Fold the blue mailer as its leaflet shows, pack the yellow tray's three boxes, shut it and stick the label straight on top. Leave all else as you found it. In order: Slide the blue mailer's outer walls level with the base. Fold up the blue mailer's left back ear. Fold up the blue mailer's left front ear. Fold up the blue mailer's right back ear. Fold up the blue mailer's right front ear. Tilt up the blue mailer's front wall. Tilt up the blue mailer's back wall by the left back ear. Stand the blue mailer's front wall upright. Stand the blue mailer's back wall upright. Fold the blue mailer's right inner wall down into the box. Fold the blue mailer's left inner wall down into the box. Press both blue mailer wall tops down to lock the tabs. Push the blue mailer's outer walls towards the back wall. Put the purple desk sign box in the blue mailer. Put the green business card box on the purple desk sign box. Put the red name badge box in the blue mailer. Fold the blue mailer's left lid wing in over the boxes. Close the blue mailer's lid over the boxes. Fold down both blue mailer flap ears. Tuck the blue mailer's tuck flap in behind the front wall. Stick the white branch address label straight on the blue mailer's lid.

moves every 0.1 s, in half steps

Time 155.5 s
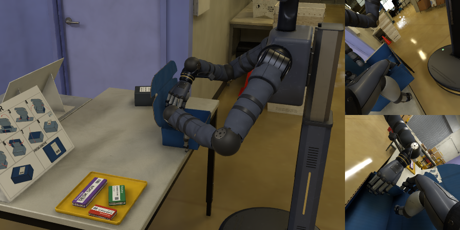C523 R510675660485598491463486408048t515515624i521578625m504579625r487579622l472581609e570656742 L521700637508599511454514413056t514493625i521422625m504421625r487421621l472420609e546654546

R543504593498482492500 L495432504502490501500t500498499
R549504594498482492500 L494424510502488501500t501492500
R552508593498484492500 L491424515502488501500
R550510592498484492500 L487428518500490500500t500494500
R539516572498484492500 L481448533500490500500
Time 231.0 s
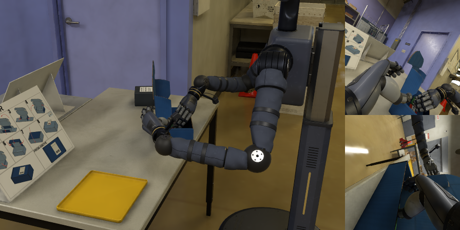C523 R509693671441580488500485401060t513509624i521584625m504584625r487586622l472587609e596671748 L490661620530516594587537466061t515491624i521415625m504415625r487415622l472413610e572670549

L488516521503496464500
L488516523503496464500
L490516524502498466500
L489516526502498466500
L489514526502498466500
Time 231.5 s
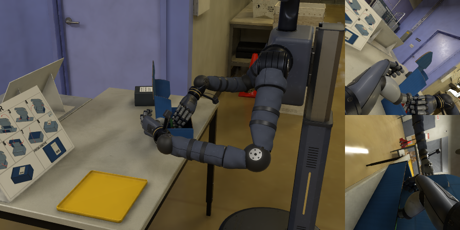C523 R509693671441580488500485401060t513509624i521584625m504584625r487586622l472587609e596671748 L489664625531504595594511469061t515491624i521415625m504415625r487415622l472413610e571668547

L492512533501498468500
L491510558501506479500
L491506578500514493500e453506528
L496504574500516500500e456508532
L501504557500514504500e469508528
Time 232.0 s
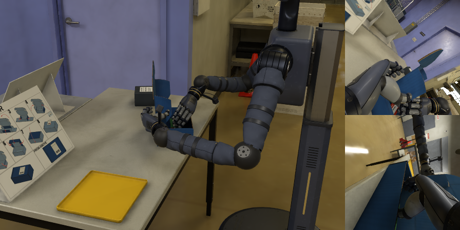C523 R509693671441580488500485401060t513509624i521584625m504584625r487586622l472587609e596671748 L488665641538497592592494462061t515491624i521415625m504415625r487415622l472413610e563668551

L508504542499516509500e476508525
L512502535499516513500
L516498524499510521500
L522490511499502530500
L528486503497500533500
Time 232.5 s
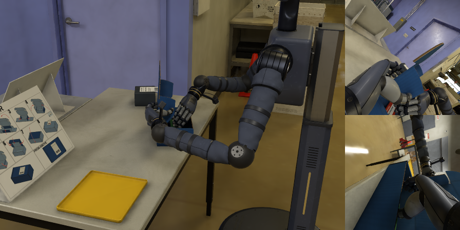C523 R509693671441580488500485401060t513509624i521584625m504584625r487586622l472587609e596671748 L493665648547505588588509453062t515492624i521415625m504415625r487415622l472413610e560670556

L531484502497500533500t500499501i500501501
L533486503498500534500
L536488505499500532500m500501500
L535492507498502531500
L535498507497504533500t501497500r500505500l500504500
